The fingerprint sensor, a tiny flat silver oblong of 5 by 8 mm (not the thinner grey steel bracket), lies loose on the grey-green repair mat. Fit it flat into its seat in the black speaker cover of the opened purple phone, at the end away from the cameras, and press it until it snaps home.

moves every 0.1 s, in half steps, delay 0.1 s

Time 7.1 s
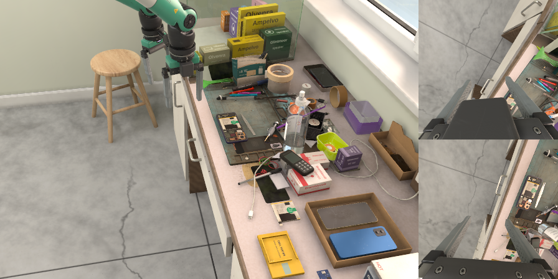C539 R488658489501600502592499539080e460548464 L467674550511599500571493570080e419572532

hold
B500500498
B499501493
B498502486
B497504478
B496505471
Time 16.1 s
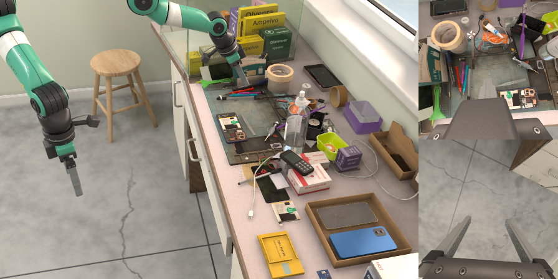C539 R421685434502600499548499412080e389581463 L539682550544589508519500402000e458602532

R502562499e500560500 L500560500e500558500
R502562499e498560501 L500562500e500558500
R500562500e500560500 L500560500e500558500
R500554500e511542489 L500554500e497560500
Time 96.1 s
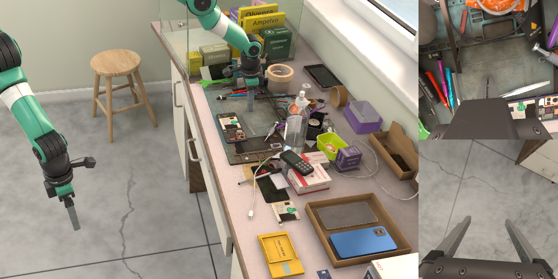C539 R413716434502600500548499412080e384606460 L545707551508600501511500401003e497602542

B489464500
B488460500
B490466500
B494480500
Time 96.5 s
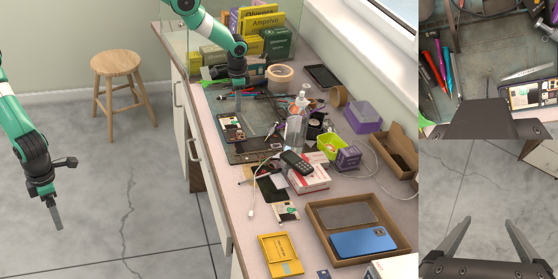C539 R397716434502600500548499412080e368606460 L529707551509600501511500401003e481602542

hold
hold
hold
hold
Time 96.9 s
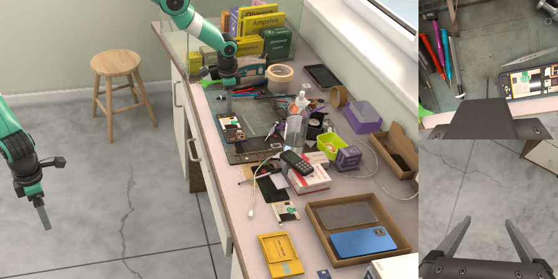C539 R394716434502600500548499412080e366606460 L526707551508600501511500401003e480602542

hold
L500500500500500500500
R500494500 L500494500e500494500
R500482500e500482500 L500482500e500482500
R500462500e502462499 L500462500e506458501
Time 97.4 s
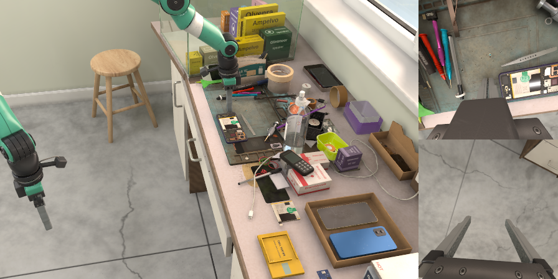C539 R394715434502600500548499412080e366605460 L526707551508600501511500401003e480601542

R500446500e503446498 L502444499e510436503
R500432500e503438498 L500432500e510428503
R498430501e502438499 L500430500e507430502
R498434501e502438499 L500434500e503438500
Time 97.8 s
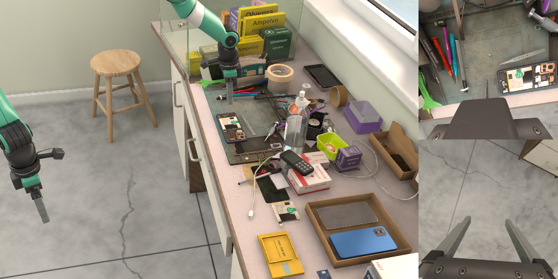C539 R394706434501600500548500412080e367595459 L526697551507600501511500401003e481590542

R498444501e498444501 L497446500e497444500
R498462501e495460504 L497462500e488470497
hold
R498494501
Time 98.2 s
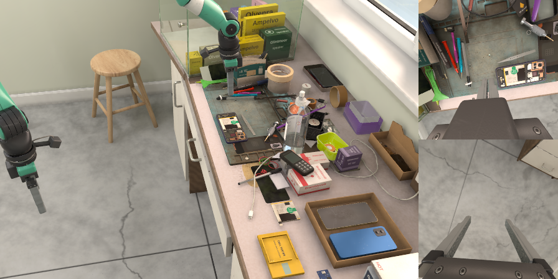C539 R394698434502600500548499412080e366588460 L526689551508600501511500401003e480584542

hold
hold
hold
hold
B501504500
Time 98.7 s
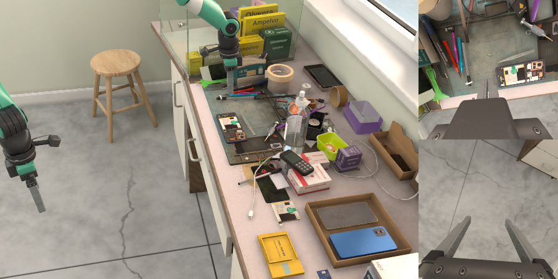C539 R394698434502600500548499412080e366588460 L526689551508600501511500401003e480583542

B503516500
B505532500
B507545500
B508549500
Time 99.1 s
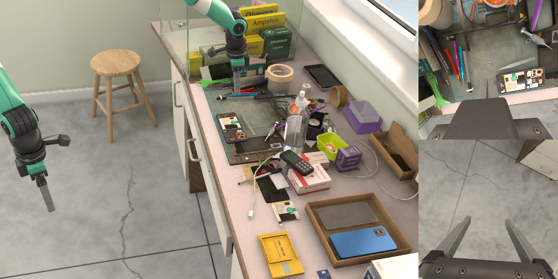C539 R406698436502600500548499412080e378588461 L537689553508600501511500401003e492583544

B508544500
B506532500
B502516500
hold
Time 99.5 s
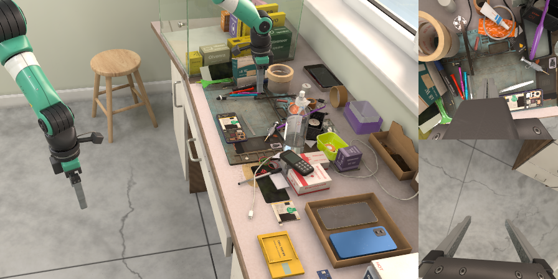C539 R421698437502600500548499412080e392588463 L553689554508600501511500401003e506583545

hold
hold
hold
hold
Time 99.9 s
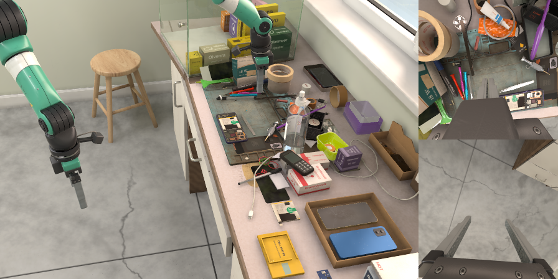C539 R420698437502600500548499412080e392588463 L552689554508600501511500401003e506583545

hold
L500502500
L502512499500500497500
L500526497501502492500
L499538496502504486500e461550492
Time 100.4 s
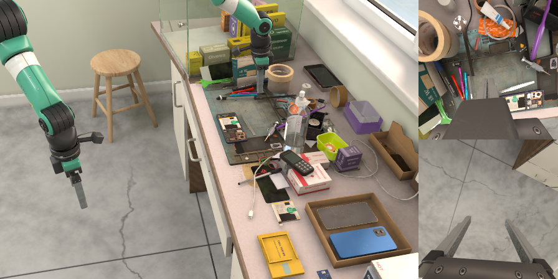C539 R420698437502600500548499412080e392588463 L552691554509600501511500401003e504586545

L496548495501504482500e444564490
L492550493501504476500e426578487
L485550491501504476500e411582484
L479542489503506475500e404578481
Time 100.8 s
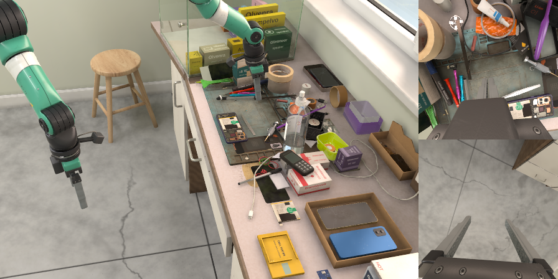C539 R420698437502600500548499412080e392588463 L551699553521598501509499400003e493597543

L476532489501506476500
L476520489501504479500
L478512492502502483500
hold
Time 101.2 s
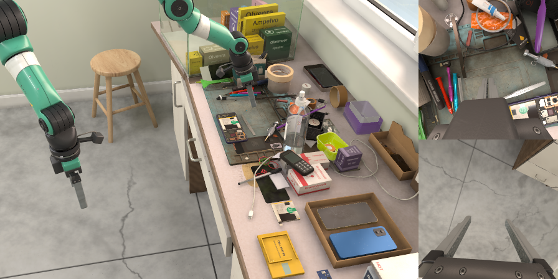C539 R420698437502600500548499412080e392588463 L547703551532595501506499400003e479607540

hold
hold
hold
hold
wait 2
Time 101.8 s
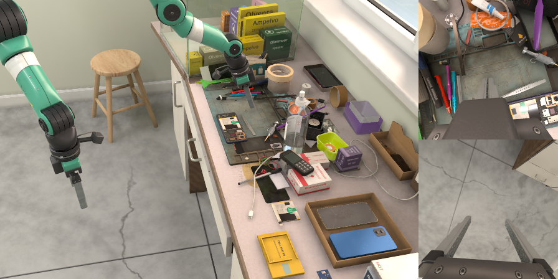C539 R420698437502600500548499412080e392588463 L546703551534594502506500400003e477609540

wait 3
L497504500
L494510499500498500500
L493516498500496500500
L494516499500494500500
L496514498
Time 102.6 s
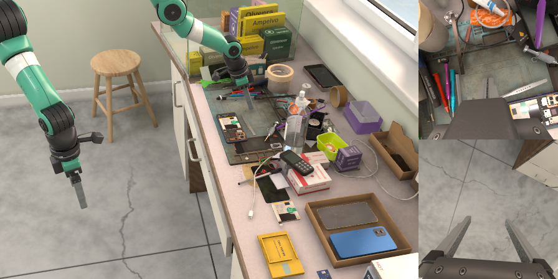C539 R420698437502600500548499412080e392588463 L545705551534594503508500400003e478608540

L497512500
hold
L500506500
hold
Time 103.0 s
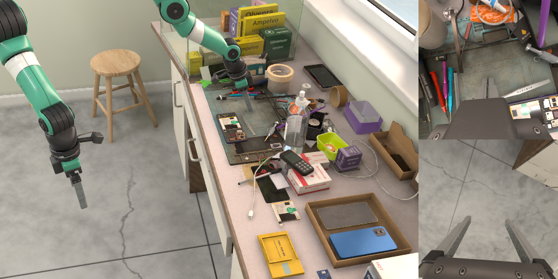C539 R420698437502600500548499412080e392588463 L545707551534594503509500400003e480607540

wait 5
L499502498
L496502498
L493502498
L490502497
L486502498
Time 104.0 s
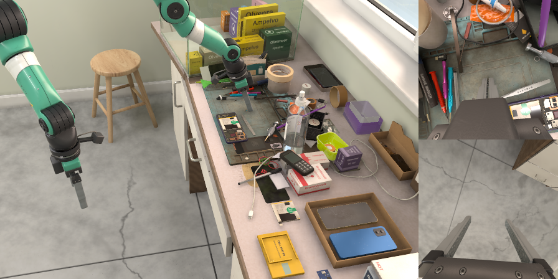C539 R420698437502600500548499412080e392588463 L544707551534594503509500400003e479608540

L483502498
L482502499
L482502499
L482502499
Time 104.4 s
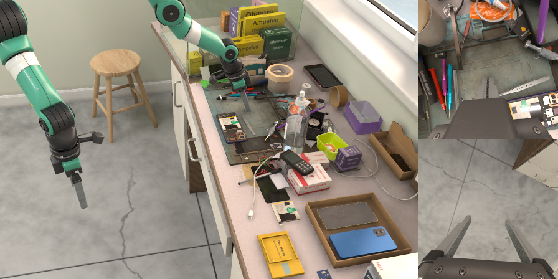C539 R420698437502600500548499412080e392588463 L542707551535594503509500400003e475610539

L482502499
L484502500
L484502500
L483502501
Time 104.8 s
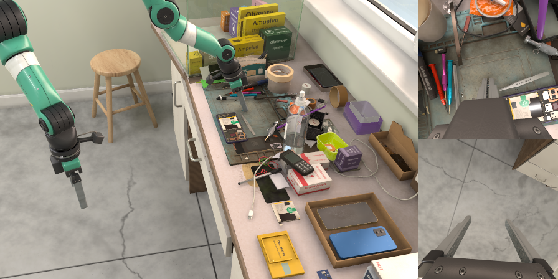C539 R420698437502600500548499412080e392588463 L540707551534594503509500400003e471611538

L483502501
L483502501
L486502501
L487502500
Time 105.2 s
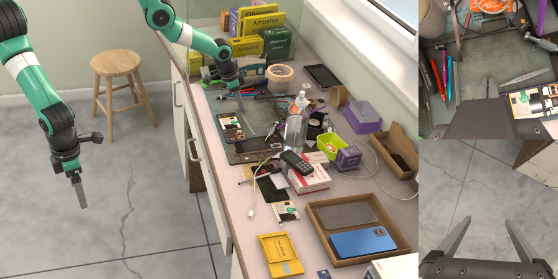C539 R420698437502600500548499412080e392588463 L537707551535594503509500400003e468612538

L492502499
hold
hold
hold
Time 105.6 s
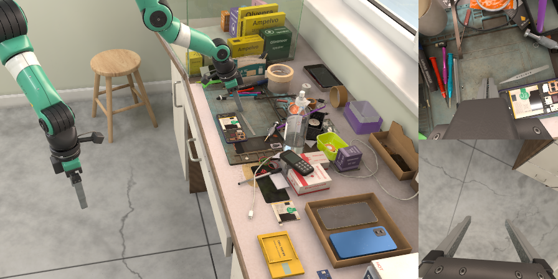C539 R420698437502600500548499412080e392588463 L536707551534594503509500400003e467613538

L494502499
L492502499500498500500
L487502500
L481504502498496501500
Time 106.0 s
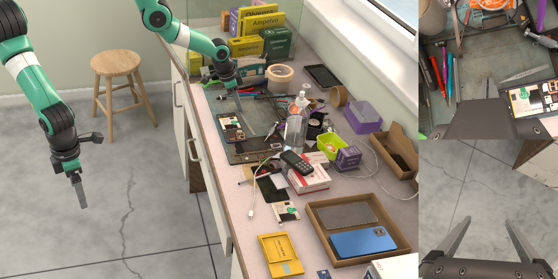C539 R420698437502600500548499412080e392588463 L536707551534594503509500400003e466613537

L481502502500496500500
L481502502
L480502500501496502500
L480502500
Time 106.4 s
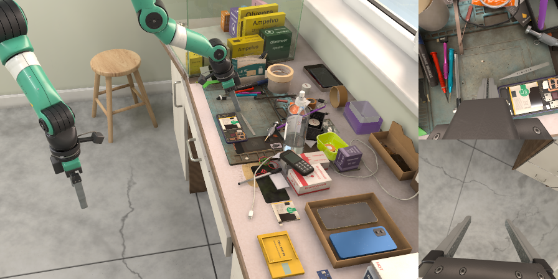C539 R420698437502600500548499412080e392588463 L533707551535594504511500401003e463614537

L480502500498496501500
L481502502498496501500
L481502502500496500500
L480502500501496502500
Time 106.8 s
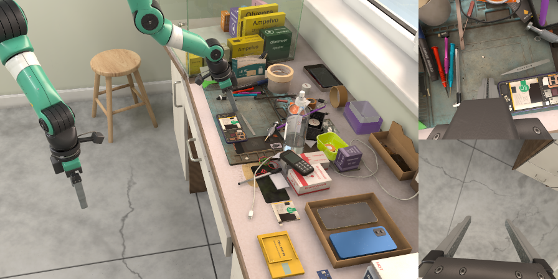C539 R420698437502600500548499412080e392588463 L530707551534594504513499401003e460615536

L480502500501496502500
L480502500501496502500
L481502502500496500500
L481502502500496500500
